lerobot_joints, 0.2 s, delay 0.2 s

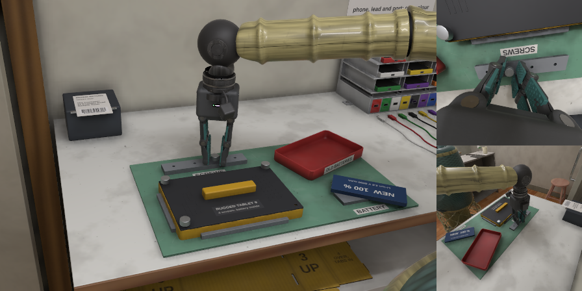R joints 113 26 72 92 -69 -82 -95, 777 -15 34, 0 0 -100, 40 92 0, 22. Torso joints 393. Camera -31 285 513, 82 -31 -47, -33 -94 5
{"j1.pos": 113.3, "j2.pos": 25.8, "j3.pos": 71.5, "j4.pos": 92.0, "j5.pos": -69.2, "j6.pos": -81.9, "j7.pos": -95.4, "grip.pos": 20, "t1.pos": 392.9}

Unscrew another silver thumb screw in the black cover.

{"j1.pos": 114.0, "j2.pos": 25.8, "j3.pos": 71.6, "j4.pos": 91.9, "j5.pos": -68.5, "j6.pos": -82.4, "j7.pos": -95.3, "grip.pos": 20, "t1.pos": 393.1}
